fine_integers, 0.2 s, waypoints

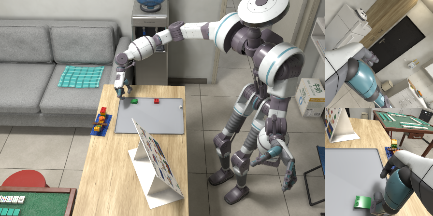R 586 -543 73, -19 32 -93, 87 49 -1, 26, tips 24 26 133, 25 90 135, 9 54 93. L 542 621 524, 96 21 -16, 22 -98 0, 119, tips 21 14 152, 30 -130 154, 6 -130 154. Base. Camera 1315 1076 1616, -39 -62 -68, -85 53 0
58638,-54271,7343,-14072,-24143,-2636,2597,2393,2556,13288,2496,8994,13499,892,5392,9300,54171,62067,52425,-22744,-2496,-19407,11900,2140,1356,15193,2994,-12962,15359,578,-13013,15448,0,0,0

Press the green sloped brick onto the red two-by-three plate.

56714,-54387,6475,-12021,-24634,-2437,2600,2397,2550,13288,2498,8999,13494,895,5396,9227,54185,62053,52452,-22817,-2490,-19332,11900,2136,1348,15195,2995,-12955,15362,578,-13005,15449,-12,1,0
